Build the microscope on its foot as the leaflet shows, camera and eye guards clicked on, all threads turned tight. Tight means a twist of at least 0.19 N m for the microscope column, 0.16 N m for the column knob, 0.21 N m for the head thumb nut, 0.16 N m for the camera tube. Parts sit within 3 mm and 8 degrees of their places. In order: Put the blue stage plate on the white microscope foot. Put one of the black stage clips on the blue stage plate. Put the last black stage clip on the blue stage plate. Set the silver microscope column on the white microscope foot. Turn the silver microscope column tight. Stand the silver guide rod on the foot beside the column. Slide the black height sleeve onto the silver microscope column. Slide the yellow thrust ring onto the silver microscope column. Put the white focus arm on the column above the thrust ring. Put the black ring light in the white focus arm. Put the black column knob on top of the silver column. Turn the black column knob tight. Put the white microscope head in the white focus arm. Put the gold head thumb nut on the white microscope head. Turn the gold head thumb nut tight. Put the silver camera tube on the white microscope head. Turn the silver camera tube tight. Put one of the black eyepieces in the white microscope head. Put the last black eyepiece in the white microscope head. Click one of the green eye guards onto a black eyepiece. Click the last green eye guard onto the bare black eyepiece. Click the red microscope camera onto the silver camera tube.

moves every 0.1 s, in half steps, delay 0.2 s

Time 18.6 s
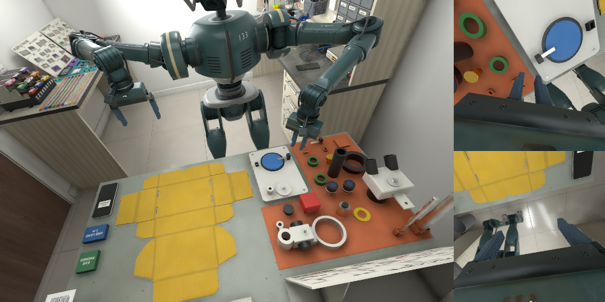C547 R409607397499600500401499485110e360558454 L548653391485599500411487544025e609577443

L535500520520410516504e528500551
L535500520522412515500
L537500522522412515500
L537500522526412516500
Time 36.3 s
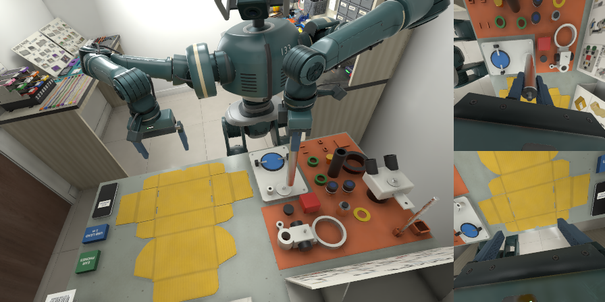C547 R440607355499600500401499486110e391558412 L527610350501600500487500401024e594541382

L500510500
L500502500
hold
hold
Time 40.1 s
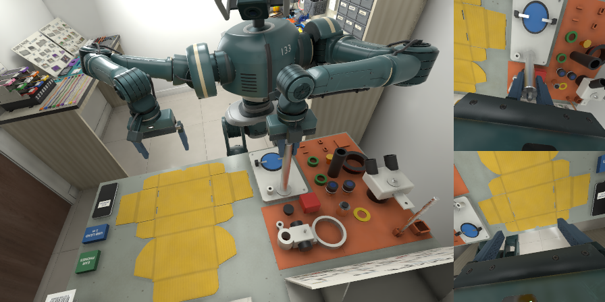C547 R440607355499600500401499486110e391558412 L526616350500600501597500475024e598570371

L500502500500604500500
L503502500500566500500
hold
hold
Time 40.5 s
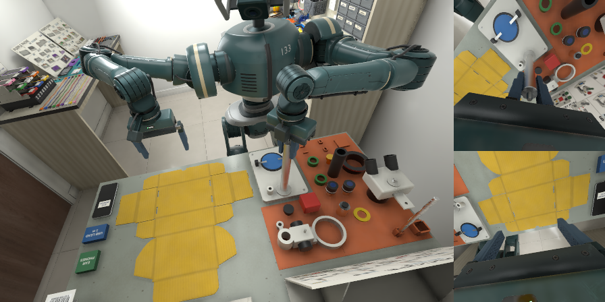C547 R440607355499600500401499486110e391558412 L526616350500600501559500419024e598573370

hold
L501502498500500497510
L501502498500500497507
hold
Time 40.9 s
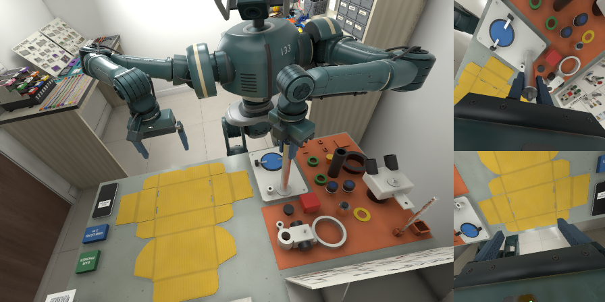C547 R440607355499600500401499486110e391558412 L526616350501600501555500417024e597573370

hold
hold
L500502500500500500500
L499500502500474500500
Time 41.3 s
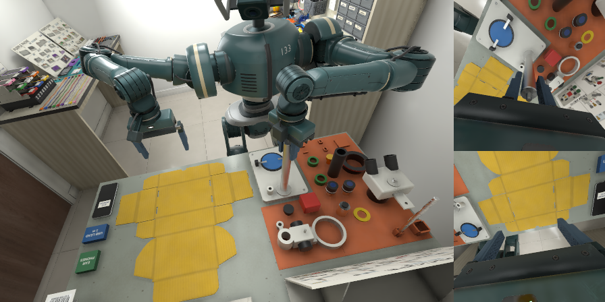C547 R440607355499600500401499486110e391558412 L526616350501600501556500417031e597573370

L499500502500428500500
L500500500497396500500e502480504
L500498500497386500500
L500498500500384500500
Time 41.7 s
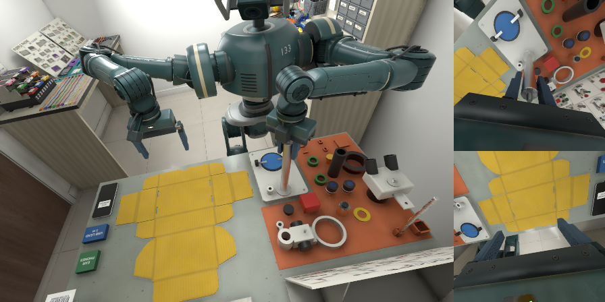C547 R440607355499600500401499486110e391558412 L526616350501600500592499460031e598571370

L500500500500384500500
L500500500500386500500
L500500500499384502500
L500500500497384500500
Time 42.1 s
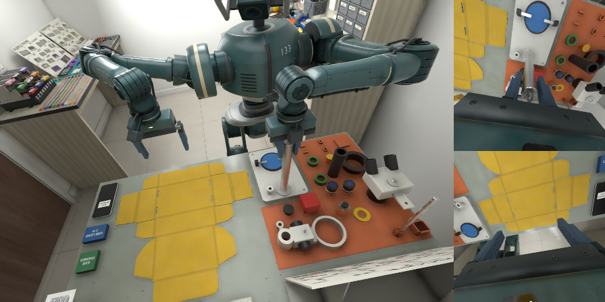C547 R440607355499600500401499486110e391558412 L526616350501600501594499534031e598568371

L502500501498384499500
L500500500500384500500e501478506
L498498499499384502500
L500498500499384502500
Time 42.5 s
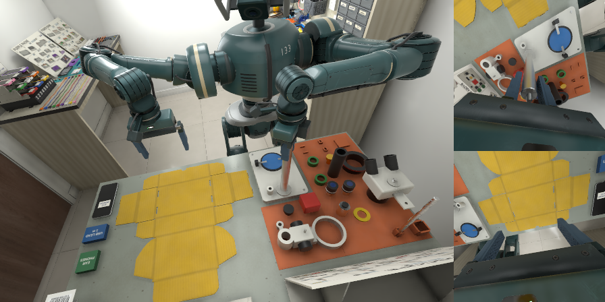C547 R440607355499600500401499486110e391558412 L526616350501600501533499594031e598565372

L502500501500386500500
L500500500500386500500
L498500499498384499500
L500500500498384499500e497474507
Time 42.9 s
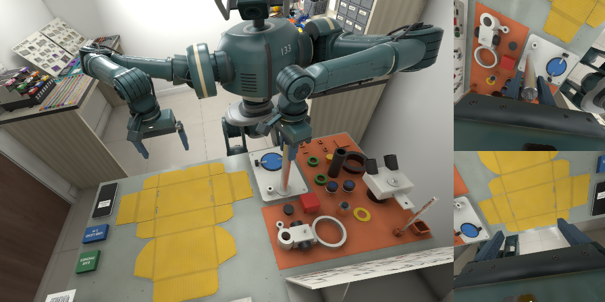C547 R440607355499600500401499486110e391558412 L527616350501600501441500580031e598561373

L499500502499384502500
L500498500499384502500
L500500500500384500500
L500500500500384500500
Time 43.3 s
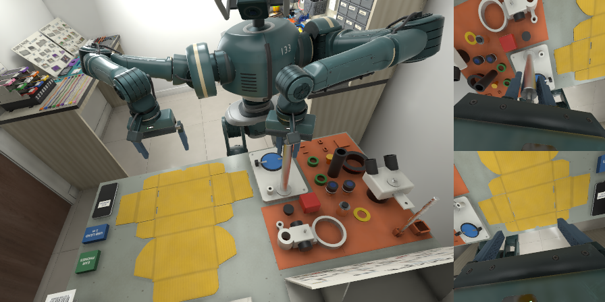C547 R440607355499600500401499486110e391557412 L526616350501600500401500517031e597556375

L500500500500386500500e492468514
L500500500498386499500
L500498500498386499500
L500500500500410500484
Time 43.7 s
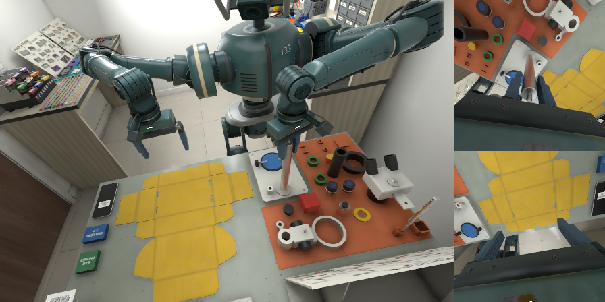C547 R440607355499600500401499486110e391558412 L527616350501600500431501427031e595549377

L500500500500456500500
hold
hold
L500500500500526500500
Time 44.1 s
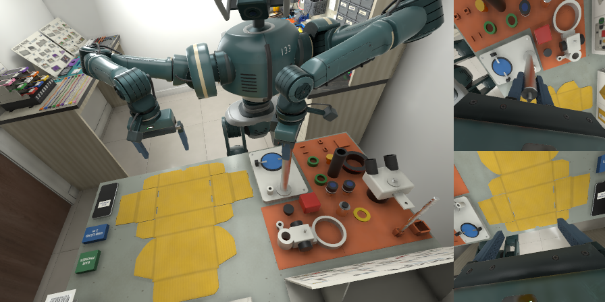C547 R440607355499600500401499486110e391558412 L527616350501600500456501410025e594547378

L500500500500570500500
L500500500500600500500
L500500500500608500500
L500500500501608498500
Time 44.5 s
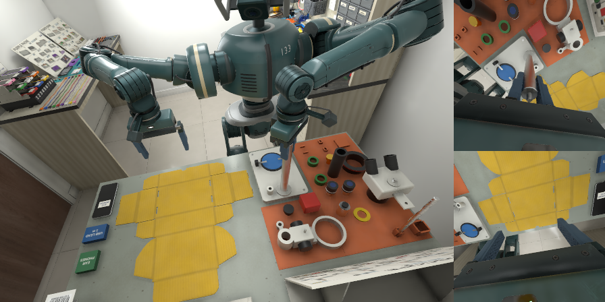C547 R440607355499600500401499486110e391558412 L527616350501600500422501438025e596550377

L500500500501610498500
L502500501501610498500
L502500501501610498500
L502500501501610498500
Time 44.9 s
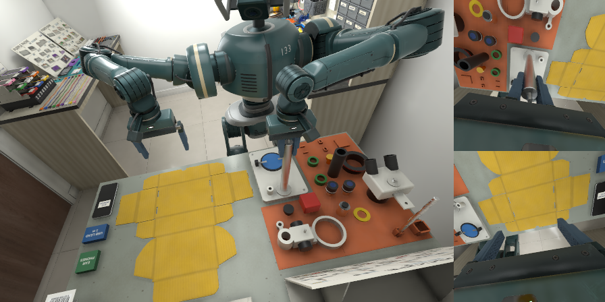C547 R440607355499600500401499486110e391558412 L526616350500600500403500526025e597556375

L502500501501610498500
L502500501503608497500e499514494
L502500501503608497500
L502500501501610498500
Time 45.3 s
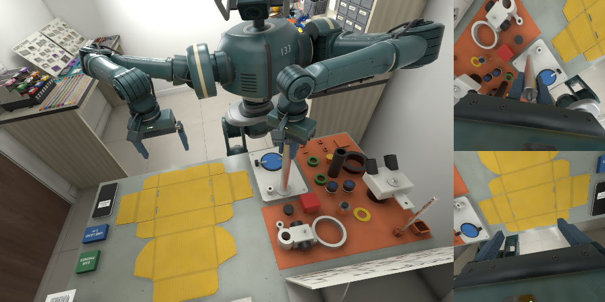C547 R440607355499600500401499486110e391558412 L526616350500600500453500588025e598561373

L503500500501612498500
L503500500500610497500
L503500500500610497500
L503500500501610498500
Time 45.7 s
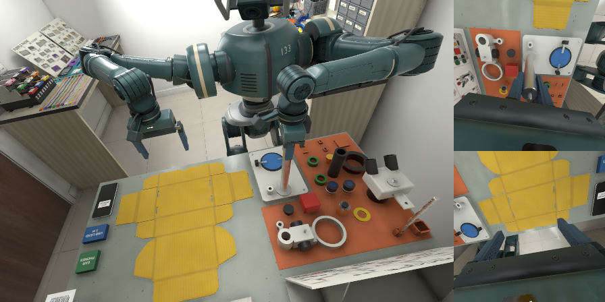C547 R440607355500600500401499486110e391558412 L526616350500600500524500597025e598565372

L503500500501608498500e497508497
L503500500501610498500
L503500500501610498500
L503500500501608498500
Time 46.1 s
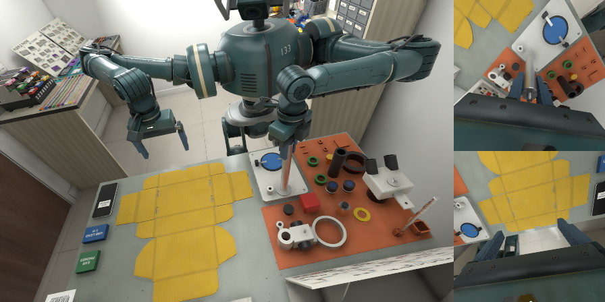C547 R440607355500600500401499486110e391558412 L526616350500600500588500547025e598568371

L503500500501608498500
L503500500501610498500
L503500500501610498500
L503500500501610498500
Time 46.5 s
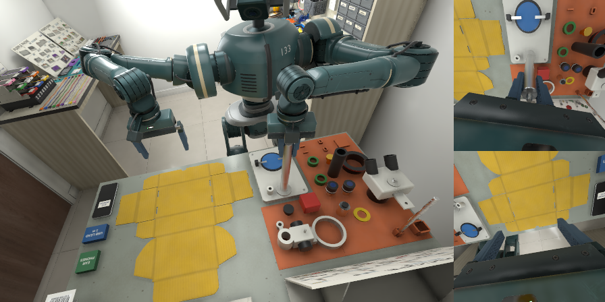C547 R440607355499600500401499486110e391558412 L526616350500600500591500458025e598572371

L503500500501610498500e498504499
L503500500501584498500
L503500500500540497500
hold
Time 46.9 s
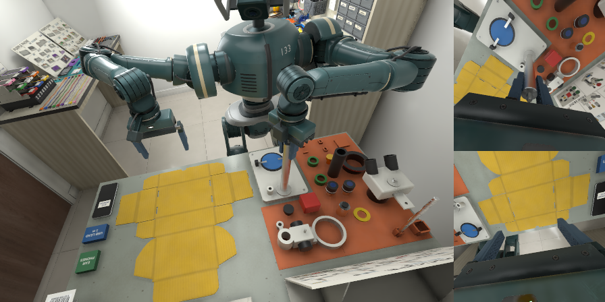C547 R440607355499600500401499486110e391558412 L526616350500600500546500411025e598573370

hold
L503500500500500497510
L503500500500500497507
hold
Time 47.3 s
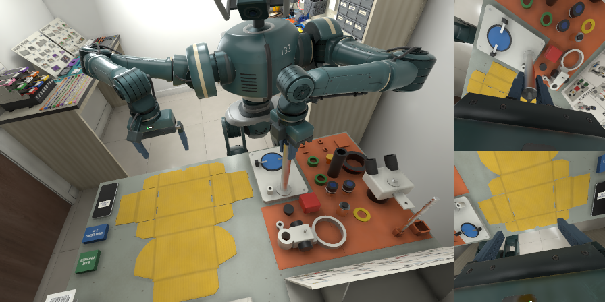C547 R440607355499600500401499486110e391558412 L526616350500600500542500409031e598573370

hold
L500500500500492500500
L500500500500450500500
L500500500500406500500
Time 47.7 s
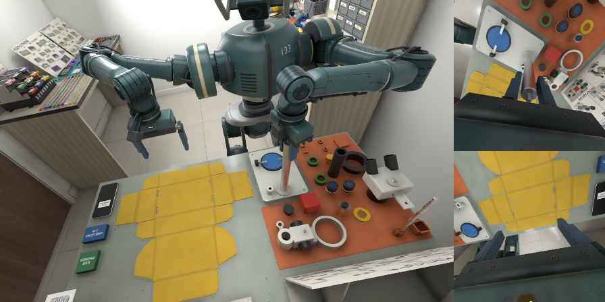C547 R440607355499600500401499486110e391558412 L527616350501600500544500410032e598573370

L500500500500386500500
L500500500499384502500
L500500500497384500500
L500500500498382499500
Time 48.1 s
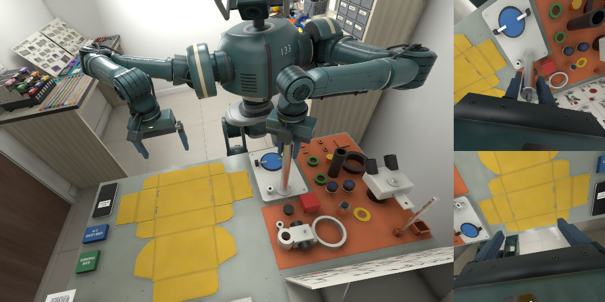C547 R440607355499600500401499486110e391558412 L527616350501600501594499467032e598571371

L499500502500382500500e497480503
L500500500499382502500
L500500500499384502500
L500500500500384500500
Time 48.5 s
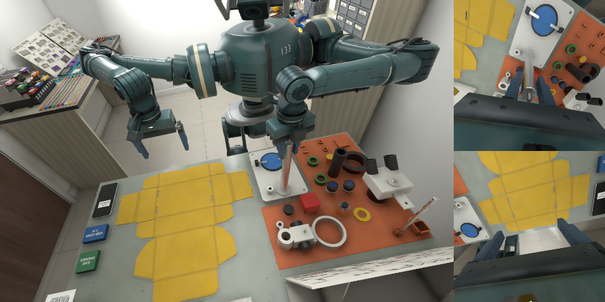C547 R440607355499600500401499486110e391558412 L527617350501600500585499553032e598568371

L500498500500382500500
L500498500499384502500
L500500500497382500500e499476507
L499500502500382500500
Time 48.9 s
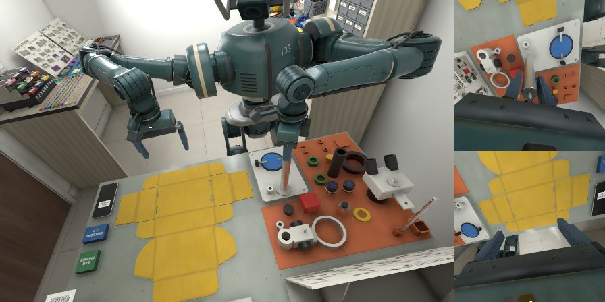C547 R440607355499600500401499486110e391558412 L527616350501600500513499599032e598565372

L499500502500382500500
L498500499500384500500
L500500500498384499500
L500500500498382499500
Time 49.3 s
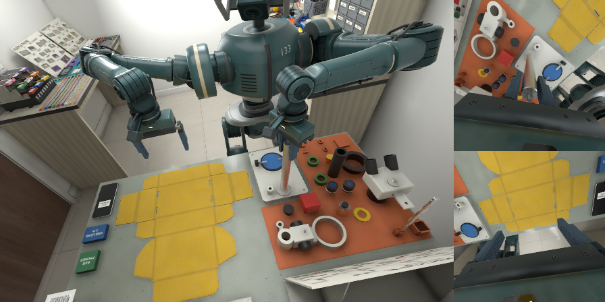C547 R440607355499600500401499486110e391558412 L527617350501600501424500565032e598560373

L500500500499382502500e500472510
L500500500499382502500
L500498500500382500500
L500498500500384500500
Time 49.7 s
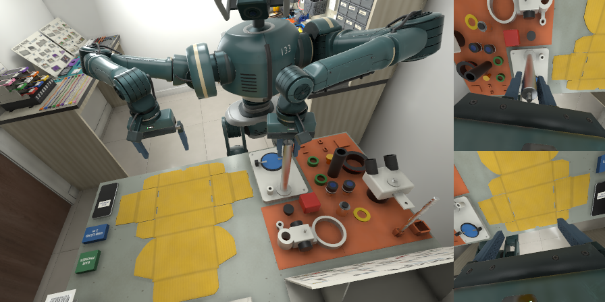C547 R440607355499600500401499486110e391558412 L527617350501600500402501481032e597555375

L498500499498384499500
L500500500500382500500
L500500500499382502500
L500500500500392500484e487466516
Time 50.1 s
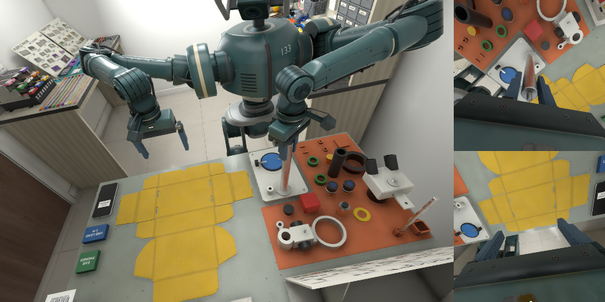C547 R440607355499600500401499486110e391558412 L527617350501600501443501418032e595549377

L499500502500434500500
L500498500500476500500
L500498500500496500500
L500498500500508500500
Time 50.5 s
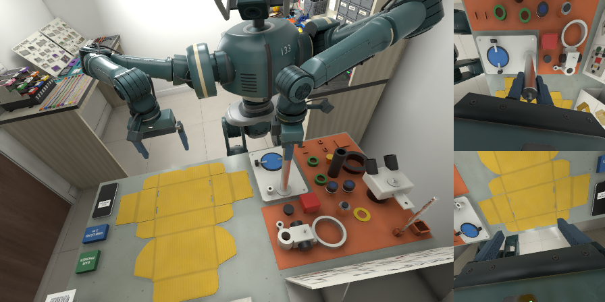C547 R440607355499600500401499486110e391558412 L527617350501600501491501400025e594545379

L500498500500550500500
L500498500500594500500
L500498500500614500500
L500500500500616500500
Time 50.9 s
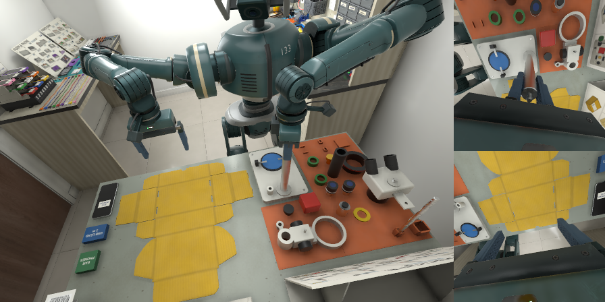C547 R440607355499600500401499486110e391558412 L527617350501600500447501415025e595548378

L500500500501616498500
L500500500501618498500
L502500501501618498500
L502500501501618498500
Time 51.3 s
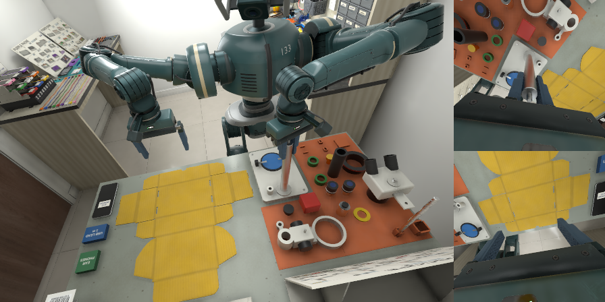C547 R440607355499600500401499486110e391558412 L526617350500600500403500477025e597554375

L502500501501616498500
L502500501501616498500
L502500501501618498500
L502500501501618498500e501514496
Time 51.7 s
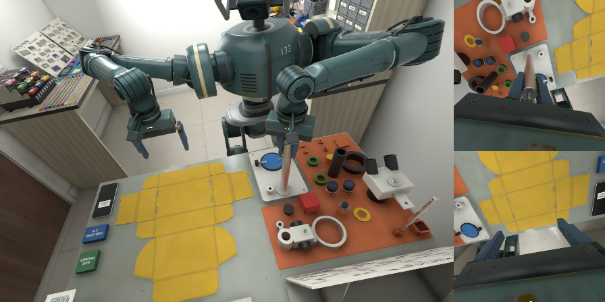C547 R440607355499600500401499486110e391558412 L526617350500600500427500569025e598560374

L503500500501618498500
L503500500500618497500
L503500500500616497500
L503500500500616497500
